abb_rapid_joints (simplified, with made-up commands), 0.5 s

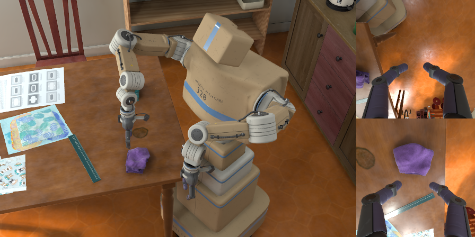R joints 120 17 -112 94 -71 21 119, 437 -162 919, 7 4 -100, 68 73 8, 56, tips 0 -36 146, 0 36 147. L joints 128 19 -124 94 -63 28 43, 450 204 935, 7 -3 -100, 49 87 1, 30, tips 0 24 146, 0 -23 147. Torso joints 421. Base. Camera 1105 828 2265, -48 -50 -72, -73 69 1
T_ROB_R: MoveAbsJ [119.7,17.3,-112.0,93.8,-71.0,21.1,119.3], v10, fine, tool0;
T_ROB_R: g_MoveTo 55.8;
T_ROB_R: Set_thumb [0.0,-36.5,146.3];
T_ROB_R: Set_index [0.0,36.0,146.8];
T_ROB_L: MoveAbsJ [127.8,19.3,-124.3,93.6,-63.1,27.9,43.3], v10, fine, tool0;
T_ROB_L: g_MoveTo 30.2;
T_ROB_L: Set_thumb [0.0,23.7,145.8];
T_ROB_L: Set_index [0.0,-23.1,146.8];
Set_torso [421.2];
Set_base [0.0,0.0,0.0];

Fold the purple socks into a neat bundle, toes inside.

T_ROB_R: MoveAbsJ [124.8,19.2,-117.1,97.3,-68.7,25.8,119.9], v60, fine, tool0;
T_ROB_R: g_MoveTo 55.9;
T_ROB_R: Set_thumb [0.0,-36.6,146.4];
T_ROB_R: Set_index [0.0,35.7,146.7];
T_ROB_L: MoveAbsJ [127.9,19.3,-124.2,93.6,-63.1,27.9,43.3], v10, fine, tool0;
T_ROB_L: g_MoveTo 30.4;
T_ROB_L: Set_thumb [0.0,24.6,146.1];
Set_base [0.0,0.2,0.0];
